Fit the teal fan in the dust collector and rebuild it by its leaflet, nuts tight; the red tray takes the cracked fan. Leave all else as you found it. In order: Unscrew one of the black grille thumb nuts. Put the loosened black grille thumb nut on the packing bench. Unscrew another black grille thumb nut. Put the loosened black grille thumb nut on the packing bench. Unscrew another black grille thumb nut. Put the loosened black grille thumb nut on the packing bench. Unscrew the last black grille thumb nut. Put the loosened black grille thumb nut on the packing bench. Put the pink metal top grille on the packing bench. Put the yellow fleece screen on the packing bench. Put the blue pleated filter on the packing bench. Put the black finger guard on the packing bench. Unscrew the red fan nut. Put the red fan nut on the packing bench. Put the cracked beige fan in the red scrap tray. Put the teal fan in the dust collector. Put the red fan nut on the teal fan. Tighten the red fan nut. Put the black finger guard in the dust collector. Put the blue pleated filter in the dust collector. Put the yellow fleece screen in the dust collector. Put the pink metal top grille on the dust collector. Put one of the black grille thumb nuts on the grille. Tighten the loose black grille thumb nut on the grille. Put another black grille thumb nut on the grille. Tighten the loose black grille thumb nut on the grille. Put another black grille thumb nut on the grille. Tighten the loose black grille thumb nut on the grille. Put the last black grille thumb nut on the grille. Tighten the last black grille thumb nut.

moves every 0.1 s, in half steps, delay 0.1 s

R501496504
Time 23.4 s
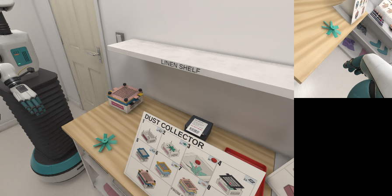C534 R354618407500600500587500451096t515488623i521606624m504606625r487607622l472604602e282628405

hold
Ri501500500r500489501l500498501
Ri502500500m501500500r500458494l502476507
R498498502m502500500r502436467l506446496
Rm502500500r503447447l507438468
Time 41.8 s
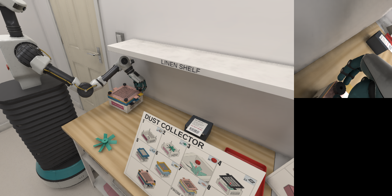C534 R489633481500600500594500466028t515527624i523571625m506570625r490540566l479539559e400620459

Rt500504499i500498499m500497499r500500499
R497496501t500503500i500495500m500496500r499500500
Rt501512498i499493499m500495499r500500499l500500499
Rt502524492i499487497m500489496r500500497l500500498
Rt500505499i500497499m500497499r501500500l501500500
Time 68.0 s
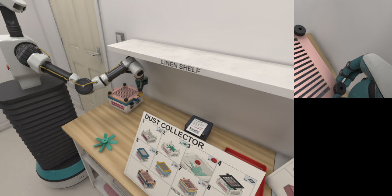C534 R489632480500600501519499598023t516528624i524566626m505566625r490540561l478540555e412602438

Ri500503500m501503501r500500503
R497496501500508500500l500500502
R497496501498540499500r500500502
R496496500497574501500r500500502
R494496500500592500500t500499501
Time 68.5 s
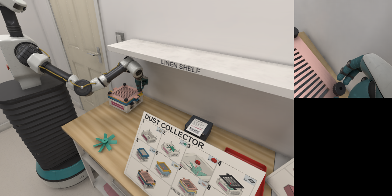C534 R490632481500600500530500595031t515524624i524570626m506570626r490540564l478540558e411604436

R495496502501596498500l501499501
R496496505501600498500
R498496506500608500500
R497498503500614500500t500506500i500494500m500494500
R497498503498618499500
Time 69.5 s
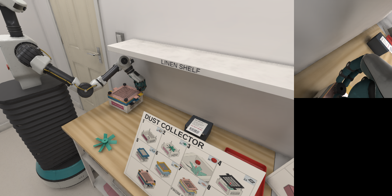C534 R489632481500600500596500470018t515531624i524564625m506565625r490540565l479539559e400620458

R497496497500386500500t501517495r500500497
R496496499500384500500t500520493i498490496m500490496r500500497l501501498
R498496499500388500500t500522492i498488496m500489496l500500498
R498496499501394503500t500521492r500500497l500500498
R498496499501398503500r500500497l500500498
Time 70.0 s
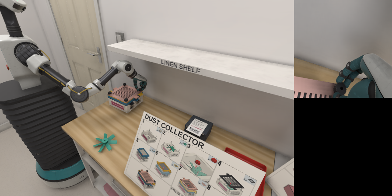C534 R489632481500600498579501562016t517532624i524563625m506563625r490540561l479539555e403614434

R498496499502402501500l500501498
R498496499502408501500t499516495i499492498m500492497l500500499
R498496499502440501500t500505498i499497499m500497499r500500501
R498496499502478501500t500499500i500501500m500501500l500499501
R496496499500530500500t500497500i500503500m500504500
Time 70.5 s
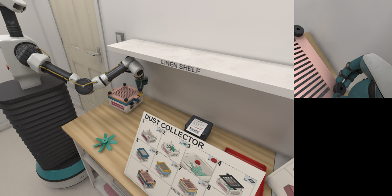C534 R489632481500600499521501598017t517531624i524563625m506563625r491540559l479539553e412603438

R496496499500570500500t499496500i500505500m500506500
R496496500501592498500t499494500i500506500m500506500r500500502l500500502
R495496502501598498500t499495500i499506500
R495496507501600498500t499497500i500502500m501501500
R496496505500608500500r500500502l500500502
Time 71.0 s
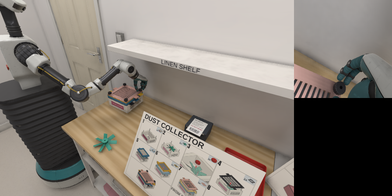C534 R489632480500600499577500564031t516524624i524571625m506570625r491540561l478539555e405611431

R496496505500612500500t499505500i500495500m501496500r499500505l500500504
R497496503500616500500t499504500i500495500m500495500
R497498503498614499500i500495500m500495500
R497496503498578499500t500503500i500495500m500495500
R497496503497530501500t500503500i500496500
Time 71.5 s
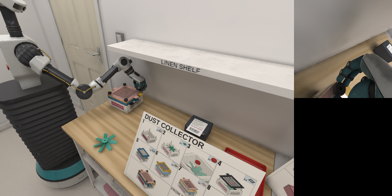C534 R489632481500600501596500473022t515528624i524566625m506565625r490540566l478539559e400620453

R496498499497466501500m500499500l501500500
R496498499497414501500t501506499i499497499m500496498r500501499
R496496499500386500500t501515495i499492497m499491496r500500497l501500497
R496496499501382503500t502523492i498488496m499488495
R496496499501386503500t501522492i498488496r500500497
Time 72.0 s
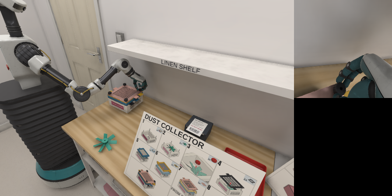C534 R489632481500600499597500526017t516531624i524563625m506563625r490540565l479539558e401619444

R498496499502394501500t501522492i498486496m500488496r500500497l501501497
R498494499502398501500
R498494499502400501500i498487496r500500497
R498496499502406501500t500518494i498490497m500491496l500500498
R497496501502436501500t500507498i499496499m500497499r500501500l500499500
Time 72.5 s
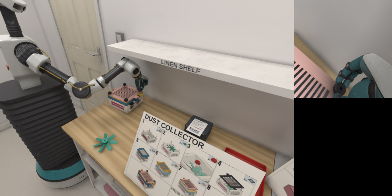C534 R490632481500600499539501592016t516531624i524563625m506562625r490540561l479540554e408607434

R496496500502474501500t500499500i500501500m500501500r500500501l500500501
R496496499500526500500t500497500i500503500m500503500r500500502
R496496499500568500500t500496500i500505500m500505500
R494496500501590498500t500494500i500507500m500507500r500500502l500500502
R495496502501596498500t499496500i499506500r500500502
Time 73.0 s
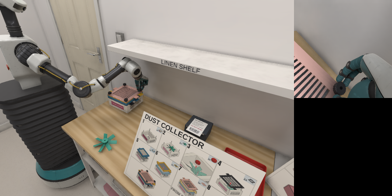C534 R490632480500600499549501587024t516527624i524567626m506566625r490540562l479540555e409606434

R496496505501600498500i499503500m500503500r500500502
R496496505500606500500i499500500r500500502l500500502
R496496505500612500500t500504500i500496500m500496500r500500503l501499503
R497496503500618500500i500494500m500495500
R497496503498616499500i500494500m500495500
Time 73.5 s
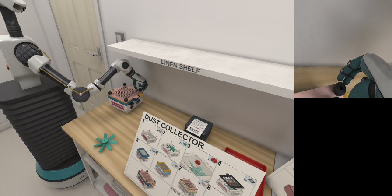C534 R489632481500600501599500513028t515526624i523569626m506569625r490540566l479539559e401618441

R496496505498582499500t500503500i500494500m500495500
Rt500503500m500496500
R496498499497472501500i500499500m500499500
R497498497497416501500t500503499i500496499m500497498r500500499l500500499
R497498497499386502500t501513496i499492497m500492496r500500497l500500498
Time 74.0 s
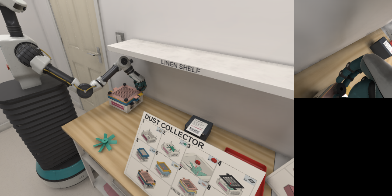C534 R489632481500600500598500482020t516529624i524564626m506565626r490540567l479539560e400620456

R496496499499382502500t501522492i498487495m499489495l500500497
R496496499502386501500t501522492i498487495r500500497l501500497
R498496499502392501500t501522492i498486496m499489496r500500497
R498494499502396501500r500500497l501501497
R498494499502400501500t501522492r500500497
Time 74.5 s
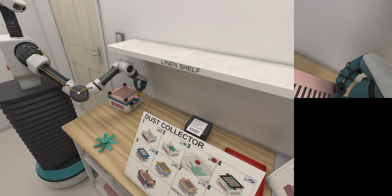C534 R489632481500600499569501572016t516531624i524563625m505562624r490540562l479539556e404612432

R498496499502404501500t501519493i498489496m500492497l500500498
R498496499502432501500t501508498i499495499m500496499r499500500l500499500
R497496501502468501500t501499500i500501500m500501500r500500502l500500502
Rt501497500i500503500m500503500l500500502
R496496499t500496500i500505500m500505500
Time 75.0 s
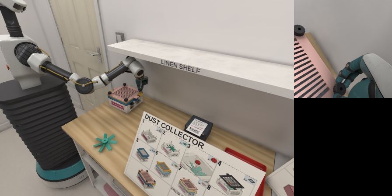C534 R490632481500600500519500598019t516530624i524563626m505563625r490539561l479539555e412602439

Rt499494500i500507499m500506500r500500502l500500502
Rt499496500
Ri500503500m501502501r500500502
Rm501501500r500500502l500500502
R497496501500502500500i499499500
R496494500500530500500t499499501
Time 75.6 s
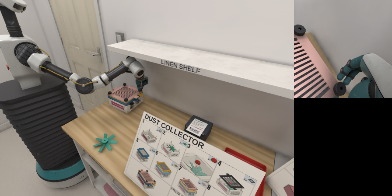C534 R490632480500600500519500598031t516524624i524571625m506570626r490539564l479539558e412602439

R494494500500566500500r500501501l500500501
R492494499501588498500
R493494502501596498500
R494496504500600500500
R498498506500606500500
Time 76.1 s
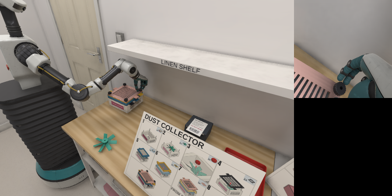C534 R489632480500600500568500573031t515523625i523570625m506570625r490540566l478539559e405610431

R499498504500610500500t500503499i500499500m500498500
R497498503500616500500t500506499i500496500m500496500
R497496503498618499500t500506500
R496496505498588499500i500496500m500496500
Rt500503500i500496500m500496500
